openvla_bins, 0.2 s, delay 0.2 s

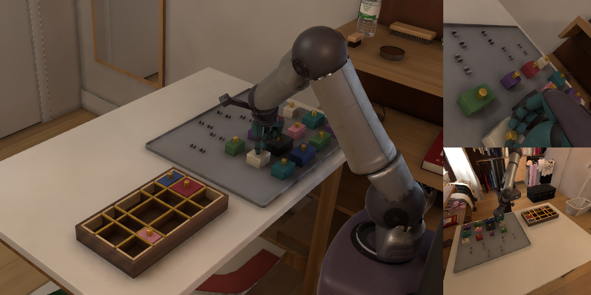R 104 -1 1571, -6 85 53, 28 -50 82, 15, tips 15 32 125, 23 62 125, 6 61 125, -9 41 66, -21 39 59. Base. Camera 880, 6 -85 -53

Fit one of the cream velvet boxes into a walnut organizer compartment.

128 128 129 128 128 128 14 127 126 128 128 126 128 128 129 128 128 128 128 128 128 128 128 128 128
